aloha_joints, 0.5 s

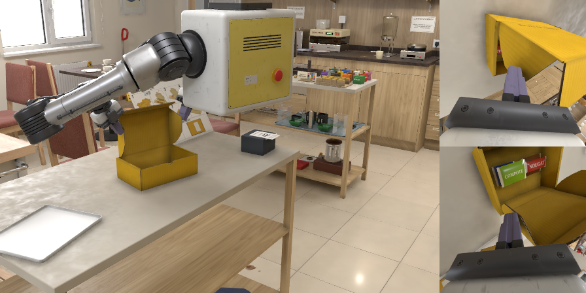R joints 86 47 -112 121 83 -41 -106, 414 -111 204, 1 50 -87, 2 87 50, 0. L joints 46 53 -61 118 82 -70 -127, 423 171 204, -2 -50 -87, -3 -87 50, 0. Torso joints 754. Base. Camera -955 973 665, 69 -65 -32, -68 -73 0
[0.798, 0.926, -1.057, 2.068, 1.425, -1.224, -2.209, 0.00, 1.501, 0.819, -1.952, 2.111, 1.440, -0.718, -1.851, 0.00, 0.754, 0.000, 0.000, 0.000]

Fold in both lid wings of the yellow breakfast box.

[0.778, 0.904, -1.099, 2.153, 1.304, -1.242, -2.083, 0.00, 1.472, 0.763, -1.958, 2.168, 1.293, -0.767, -1.667, 0.00, 0.754, 0.000, 0.000, 0.000]
